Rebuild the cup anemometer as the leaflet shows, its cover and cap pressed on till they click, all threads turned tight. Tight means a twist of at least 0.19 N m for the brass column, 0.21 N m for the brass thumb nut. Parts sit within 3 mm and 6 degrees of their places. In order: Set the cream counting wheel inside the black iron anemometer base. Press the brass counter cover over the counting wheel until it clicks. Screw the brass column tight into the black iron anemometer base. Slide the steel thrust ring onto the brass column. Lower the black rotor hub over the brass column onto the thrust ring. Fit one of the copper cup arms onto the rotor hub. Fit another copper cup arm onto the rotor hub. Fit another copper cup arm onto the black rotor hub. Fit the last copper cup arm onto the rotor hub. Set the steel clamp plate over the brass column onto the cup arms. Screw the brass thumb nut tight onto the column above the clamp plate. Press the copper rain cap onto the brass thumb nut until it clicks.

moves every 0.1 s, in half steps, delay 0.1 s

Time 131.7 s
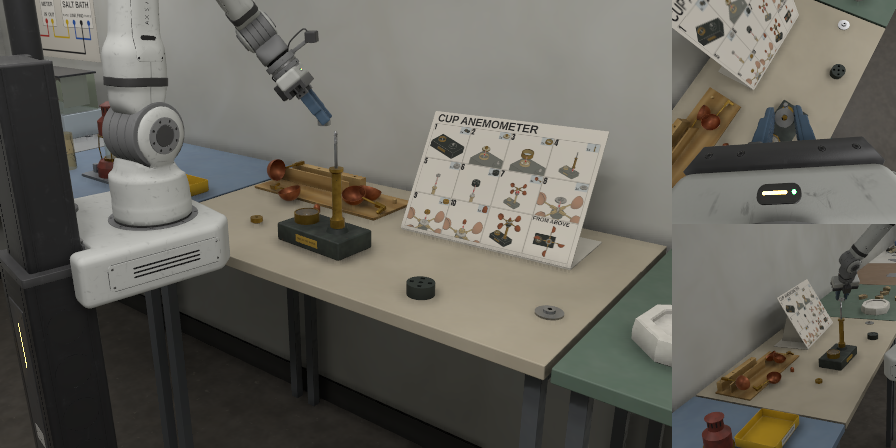C520 R493574617561579493489500401027e416466566

hold
hold
hold
hold
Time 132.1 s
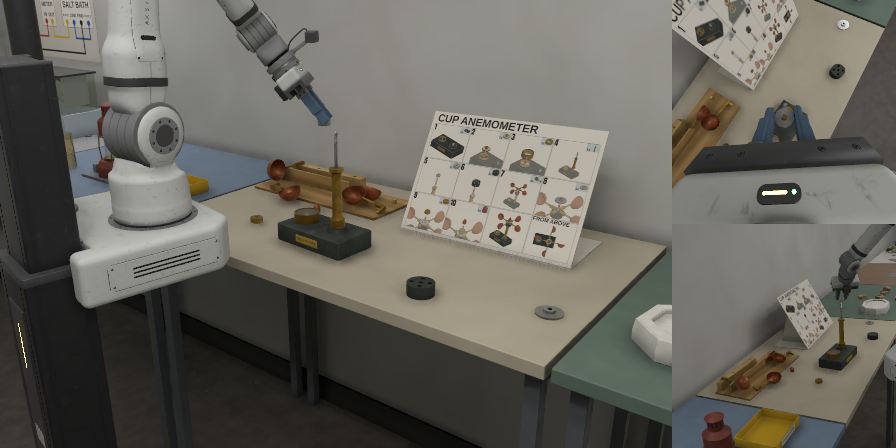C520 R493574617561579493489500401027e416466566

R514502497
R526504493
R529506492
R522508495
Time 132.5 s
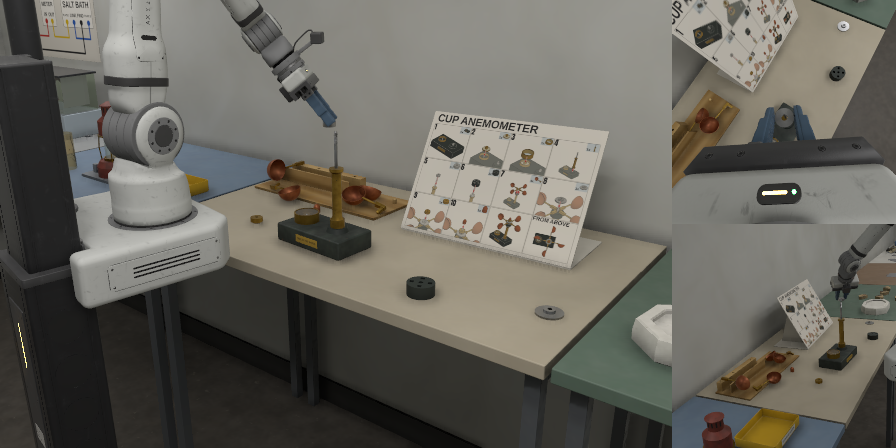C520 R496575616561579493489500401027e417466567

R511508498
R503510499
R500510500
R500508500
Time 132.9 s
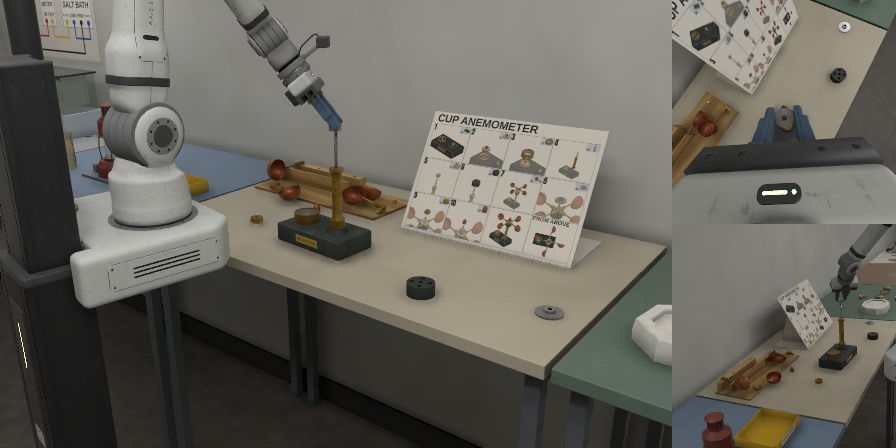C520 R499577616561579493489500401027e419466569

R500506500
hold
hold
hold
R498510499
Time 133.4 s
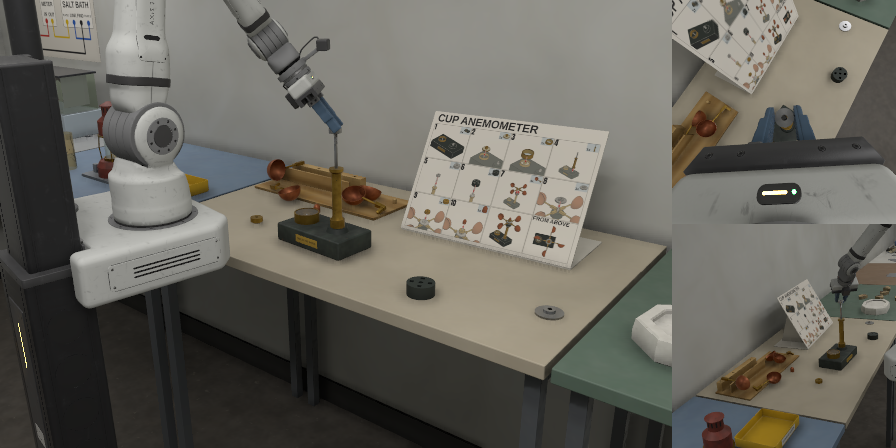C520 R499578616561579493489500401027e420467570

R498522499
R498526499
R498522499
R498514499
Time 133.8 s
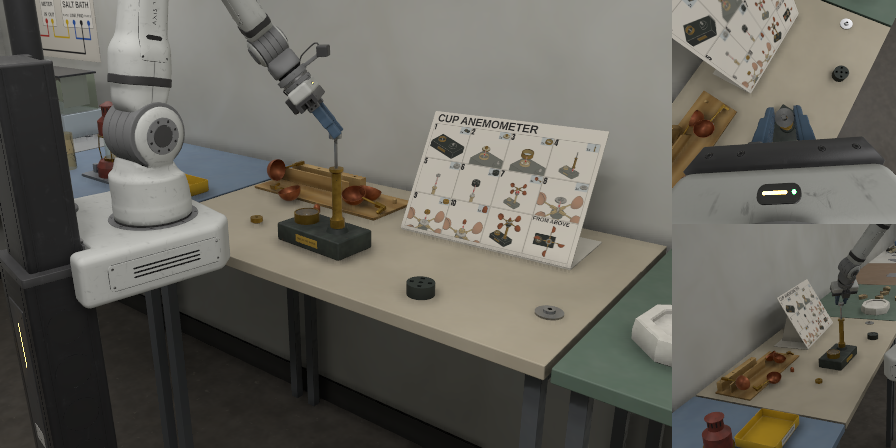C520 R499582616561579493489500401027e422467572

R498510499
R498506499
hold
hold
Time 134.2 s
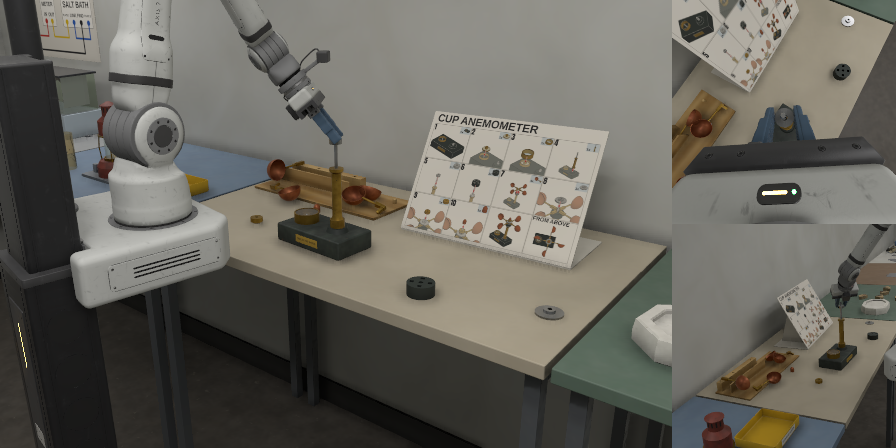C520 R499584616561579493489500401027e423467574

R498516499
R498530499
R498548499
R498560499
